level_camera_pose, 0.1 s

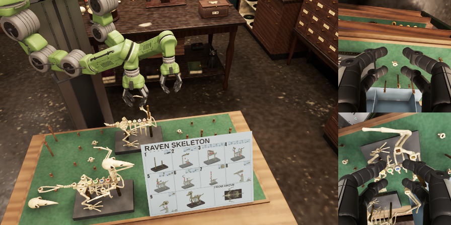R -177 734 857, 0 100 -5, 100 0 -10, 25, tips 18 -20 147, 18 21 147, -18 21 147, -18 -21 147. L -20 797 1024, 4 98 -20, 98 0 19, 24, tips 18 20 147, 18 -20 146, -18 -19 146, -18 19 146. Base. Camera 979, -3 69 73, 100 4 0
R456683464500600495600500490025t500500500i500500500m500500500r500500500 L495699506504598480598500519024t500500500i500500500m500500500r500500500 B500500500

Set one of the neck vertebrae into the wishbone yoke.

R449685457495600494598504479026i500501500m500501500r500499500
